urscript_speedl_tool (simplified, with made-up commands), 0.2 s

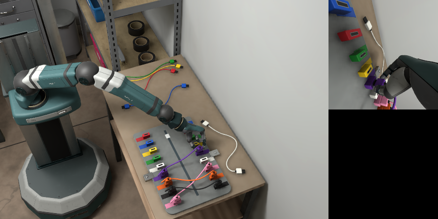R 154 1379 948, 26 80 -54, 92 -4 38, 10, tips 15 29 124, 15 63 125, 6 45 62. Base. Camera 1434, 0 76 65, 100 0 0

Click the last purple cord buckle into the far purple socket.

speedl(in_tool([0.015, -0.002, 0.020, -0.07, -0.04, 0.07]), a=5)
rq_move(255)
set_thumb([0.000, 0.000, 0.000])
set_index([0.000, 0.000, 0.000])
set_middle([0.000, 0.000, 0.000])
set_base([0.000, 0.000, 0.00])
